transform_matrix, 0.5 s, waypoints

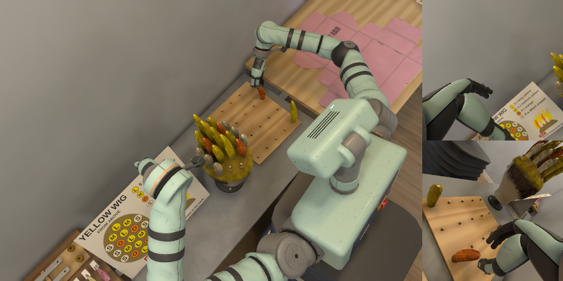R 529 -307 134, 0 -4 -100, -17 98 -4, 28, tips 12 19 104, 20 59 105, 5 59 105. L 419 274 540, 0 0 -100, -100 0 0, 81, tips 13 10 103, 18 -89 104, 3 -90 105. Base. Camera 93 340 1302, 34 -26 -91, -78 -61 -12
right matrix: -0.985 -0.170 0.001 0.529 -0.170 0.985 -0.039 -0.307 0.005 -0.039 -0.999 0.134; gripper: 0.028; thumb: 0.012 0.019 0.104; index: 0.020 0.059 0.105; middle: 0.005 0.059 0.105
left matrix: 0.001 -1.000 -0.001 0.419 -1.000 -0.001 0.000 0.274 0.000 0.001 -1.000 0.540; gripper: 0.081; thumb: 0.013 0.010 0.103; index: 0.018 -0.089 0.104; middle: 0.003 -0.090 0.105
base: 0.000 0.000 0.000

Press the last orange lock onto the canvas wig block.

right matrix: -0.985 -0.171 0.001 0.519 -0.171 0.984 -0.040 -0.311 0.006 -0.039 -0.999 0.080; gripper: 0.019; thumb: 0.013 0.022 0.104; index: 0.019 0.058 0.105; middle: 0.005 0.056 0.105
left matrix: 0.001 -1.000 -0.002 0.420 -1.000 -0.001 -0.001 0.274 0.001 0.002 -1.000 0.540
